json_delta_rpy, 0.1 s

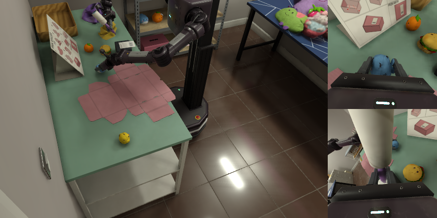R 494 -298 976, 18 88 -45, 66 -45 -61, 20. L 640 -87 829, 45 -62 -64, -81 -59 0, 59. Base. Camera 849 1379 2015, -29 -59 -75, -92 40 4

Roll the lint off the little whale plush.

{"right": {"grip": 0.00}, "left": {"position": {"x": -0.5, "y": 0.4, "z": -4.9}, "grip": 0.52}}
